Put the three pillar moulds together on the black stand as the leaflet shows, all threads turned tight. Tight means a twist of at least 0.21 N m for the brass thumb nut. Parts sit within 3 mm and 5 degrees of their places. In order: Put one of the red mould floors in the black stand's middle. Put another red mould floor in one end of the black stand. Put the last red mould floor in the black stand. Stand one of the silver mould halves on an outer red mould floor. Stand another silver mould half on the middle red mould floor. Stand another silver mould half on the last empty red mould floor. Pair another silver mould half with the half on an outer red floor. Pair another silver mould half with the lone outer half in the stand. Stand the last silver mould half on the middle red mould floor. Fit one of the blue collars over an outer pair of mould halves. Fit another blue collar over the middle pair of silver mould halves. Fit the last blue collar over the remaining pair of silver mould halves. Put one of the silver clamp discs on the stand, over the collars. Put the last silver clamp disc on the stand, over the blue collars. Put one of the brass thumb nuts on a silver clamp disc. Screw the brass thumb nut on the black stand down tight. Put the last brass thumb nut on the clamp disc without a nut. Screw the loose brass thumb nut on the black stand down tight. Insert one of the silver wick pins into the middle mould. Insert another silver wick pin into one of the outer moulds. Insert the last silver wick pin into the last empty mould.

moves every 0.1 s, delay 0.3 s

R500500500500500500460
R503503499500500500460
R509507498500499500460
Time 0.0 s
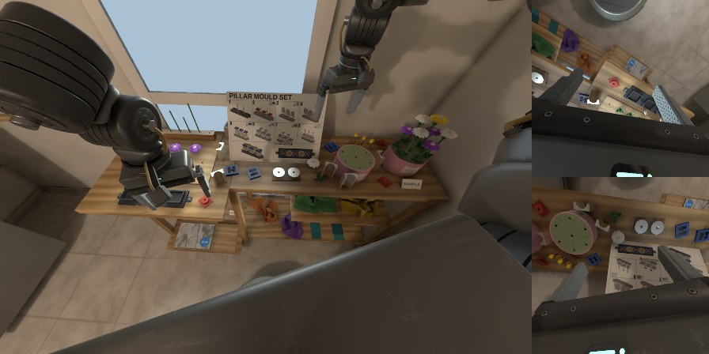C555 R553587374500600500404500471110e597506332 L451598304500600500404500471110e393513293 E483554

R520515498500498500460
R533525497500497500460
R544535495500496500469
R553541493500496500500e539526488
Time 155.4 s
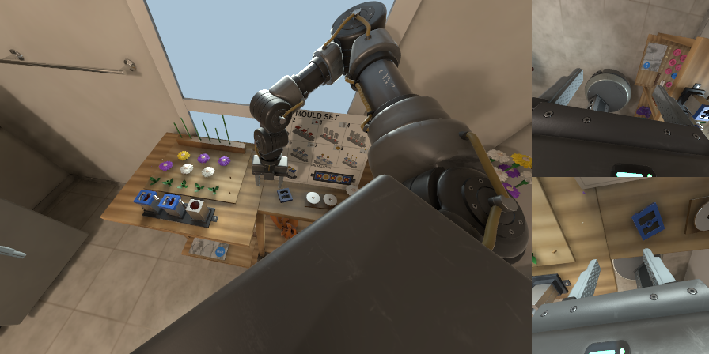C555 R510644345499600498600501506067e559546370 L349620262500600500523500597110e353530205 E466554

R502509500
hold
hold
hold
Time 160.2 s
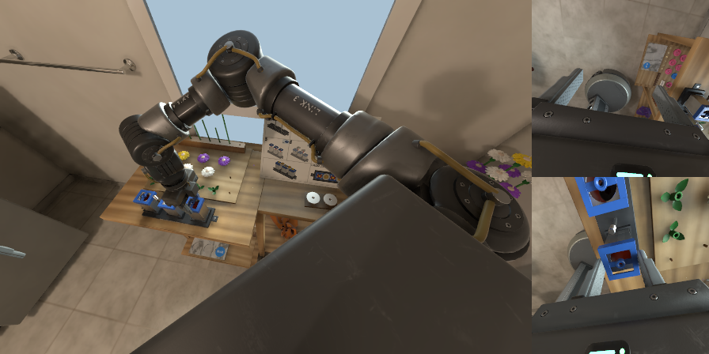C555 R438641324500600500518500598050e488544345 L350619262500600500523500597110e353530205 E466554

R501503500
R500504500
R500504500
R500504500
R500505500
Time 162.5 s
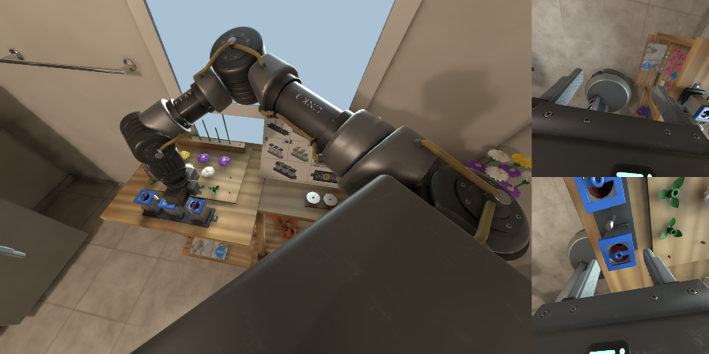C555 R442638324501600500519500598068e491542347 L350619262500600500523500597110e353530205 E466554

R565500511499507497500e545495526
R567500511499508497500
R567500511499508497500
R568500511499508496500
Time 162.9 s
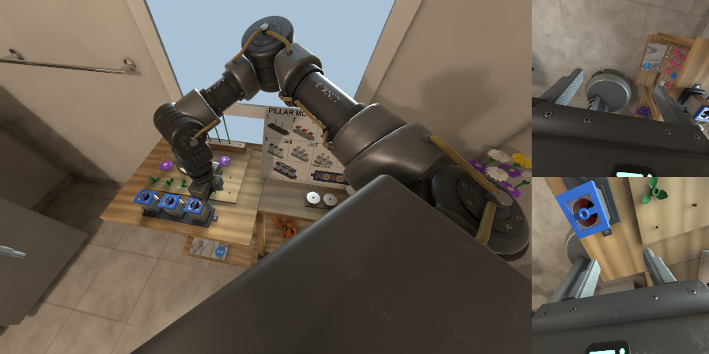C555 R461638328503600499527500596068e503542356 L350619262500600500523500597110e353530205 E466554

R567500511498508496500
R567500511498508496500e560498512
R567500511499508497500e563498507
R566501511499508497500e567501503
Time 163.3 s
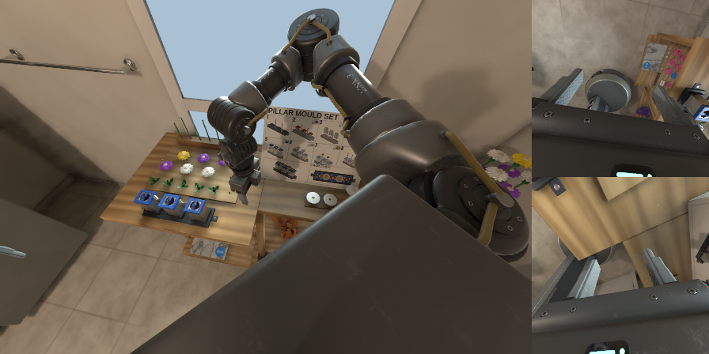C555 R490637333507600497539500592068e526541366 L350620262500600500523500597110e353530205 E466554

R566503510498508497500e571504498
R565510510498508497500
R562520510498507497500
R551530508499506497500
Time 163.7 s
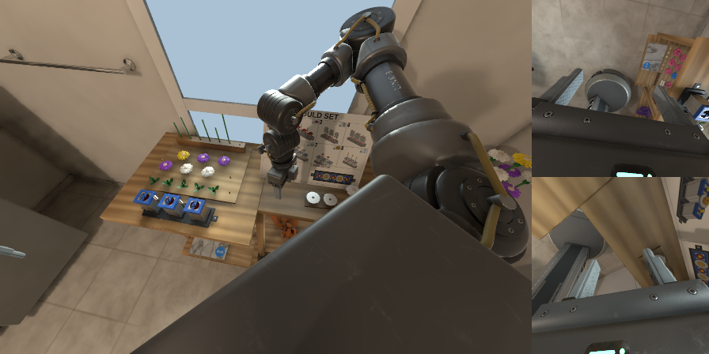C555 R519638338511599494550500587068e554541369 L349619262500600500523500597110e353530205 E466554

R538534506499504498500
R522527504500502499500
R509517502500501499500
R502508500
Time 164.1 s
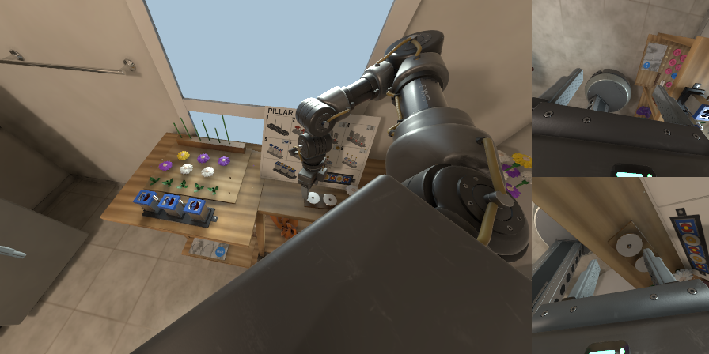C555 R545650342513599489559501581068e585551364 L349619262500600500523500597110e352530205 E466554

R499502500
hold
hold
R501504500
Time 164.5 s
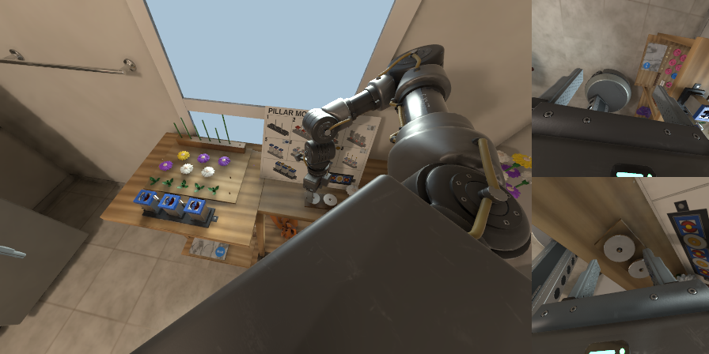C555 R548655342514598489559500580068e588554363 L350620262500600500523500597110e353530205 E466554

R500508500
R500514500
R500517500e499515500
R500515500e500513500
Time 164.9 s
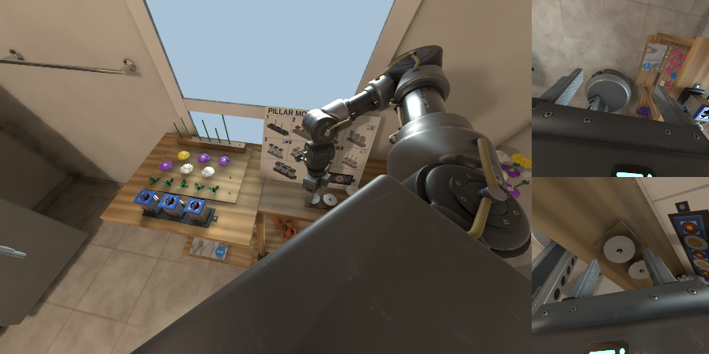C555 R548656342514598489559500580068e587556364 L349620262500600500523500597110e353530205 E466554

R500509500e500507500
R500504500e499503500
R500502499501500500500e500502500
hold
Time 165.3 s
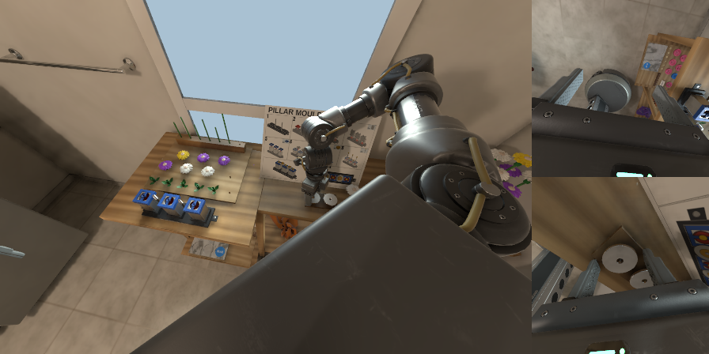C555 R548662342514598489559500580068e586560364 L349619262500600500523500597110e353530205 E466554

R500500500
hold
R500500500500500500470
hold
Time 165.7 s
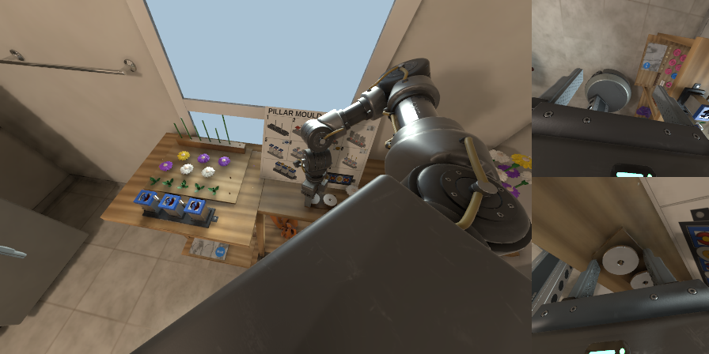C555 R548663342514598490559500580068e586561364 L350620262500600500523500597110e353530205 E466554

hold
hold
hold
hold
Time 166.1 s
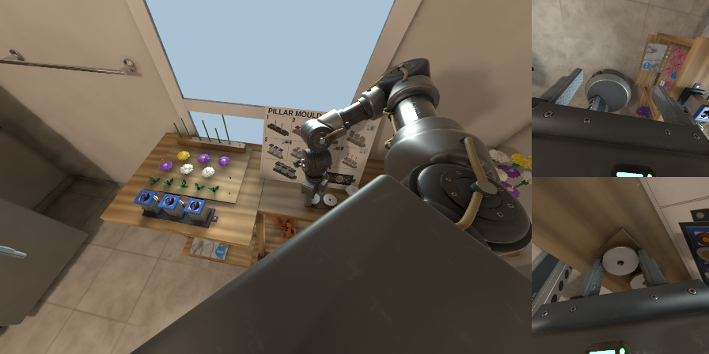C555 R548663342514598490559500580053e586561364 L349620262500600500523500597110e353530205 E466554

R500490500
R499478500500501500500
R491463498500506500500
R481451496500512500500
R463447494500523500500e478465507
R446453492499534499500
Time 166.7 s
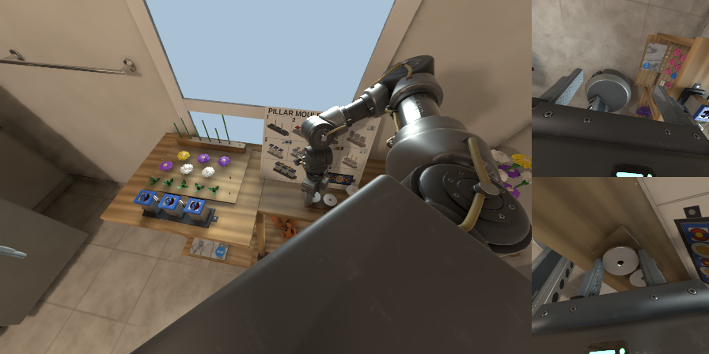C555 R547657342514599490561500579053e587556363 L349620262500600500523500597110e353530205 E466554

R435468490499541499500
R428483489499545500500
R427494489500546500500e444496509
R427499490500546501500e443499505
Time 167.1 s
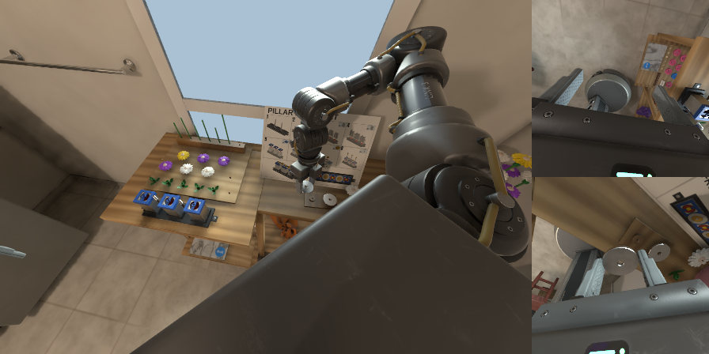C555 R529636340509599486587500549053e573543367 L349619262500600500523500597110e353530205 E466554

R427500490500546501500
R427500490500546501500
R427500490500546501500
R427500492500546501500
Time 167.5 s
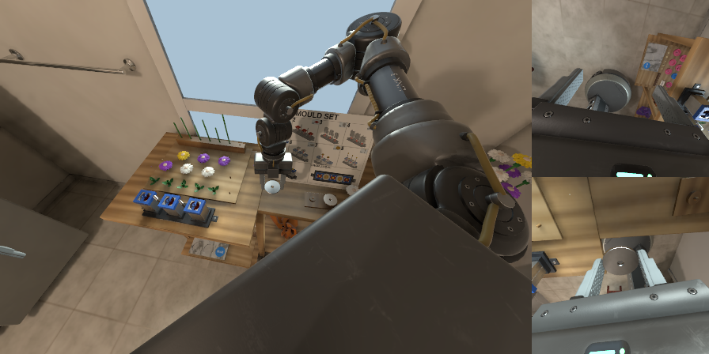C555 R502633335500599483600499492053e554542369 L350620262500600500523500597110e353530205 E466554

R427501492500547500500e438504484
R427501492501547500500e438503480
R428500492501546501500e438505474
R432500492501544501500e443505471
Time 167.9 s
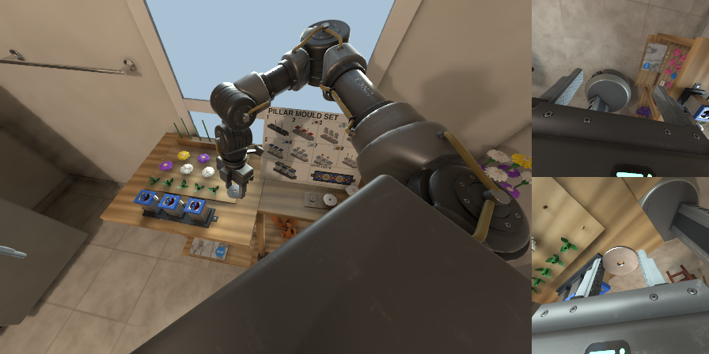C555 R467633330488598488566499425053e522545365 L350620262500600500523500597110e353530205 E466554

R443501494500537501500
R456503496500529501500
R474507498501517501500
R490512500501508500500
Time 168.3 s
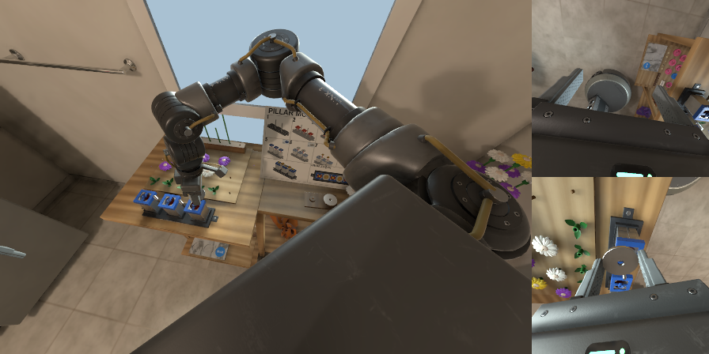C555 R437633326483599498505499400053e498547353 L350619262500600500523500597110e353530205 E466554

R498509502
R500503501
hold
hold
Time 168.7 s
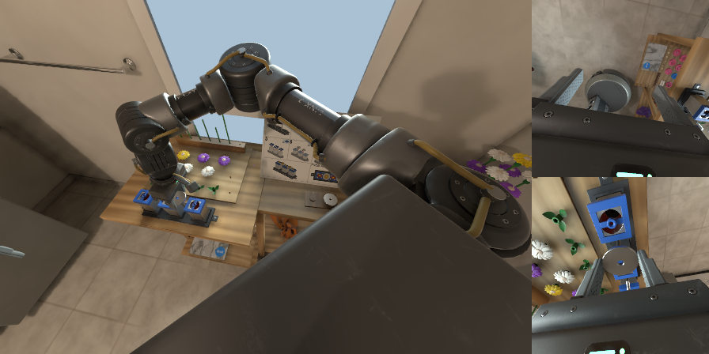C555 R427636325483599502483500402053e491550348 L350619262500600500523500597110e353530205 E466554

hold
hold
hold
R500502500
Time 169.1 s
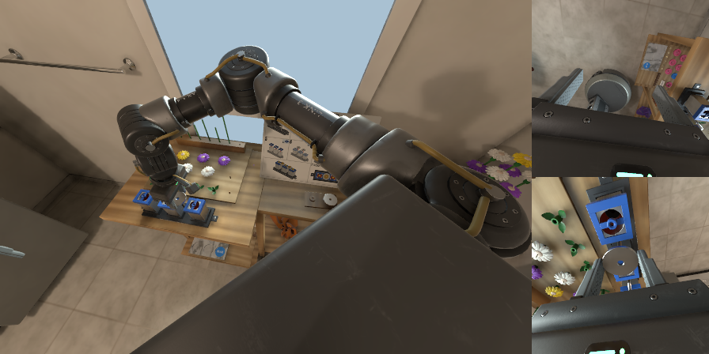C555 R427637325483599503482500402053e491550348 L350619262500600500523500597110e353530205 E466554

R500504500
R500505500
R500505500
R500505500
R500506500
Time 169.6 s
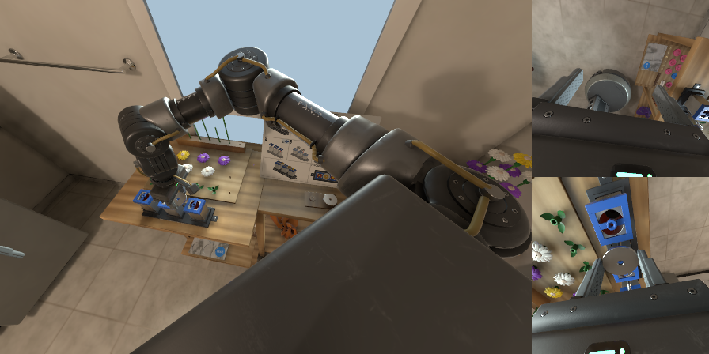C555 R427638325483599503482500402053e491551348 L350619262500600500523500597110e353530205 E466554

R500505500
R500505500
R500505500
R500505500
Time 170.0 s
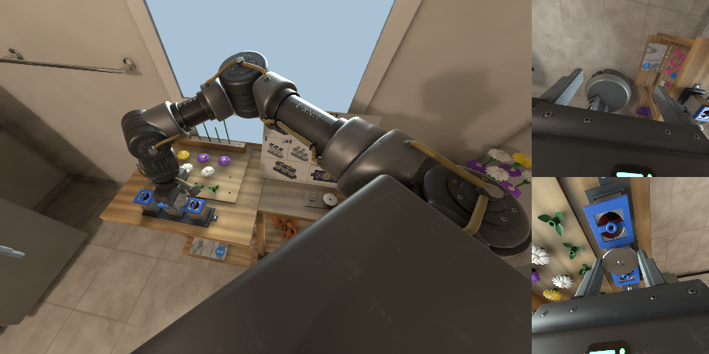C555 R427640325483599503482500402053e491553348 L350619262500600500523500597110e353530205 E466554

R500504500
R500503500
hold
hold
